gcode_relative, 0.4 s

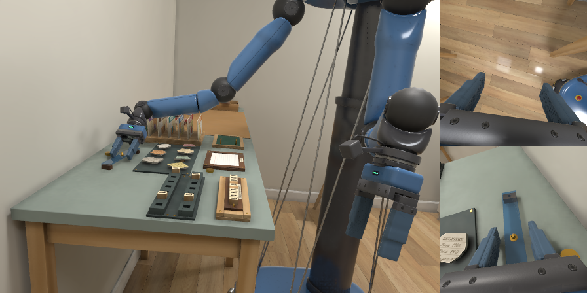R 640 -345 24, 53 62 -58, 75 -66 0, 50. L 429 460 86, 31 9 -95, -45 -87 -23, 94. Base. Camera 896 736 348, -50 -83 -25, -86 50 7

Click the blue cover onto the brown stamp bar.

T1 G91 G1 X0.0 Y0.0 Z0.0 A0.0 B0.0 C0.0 S0.3
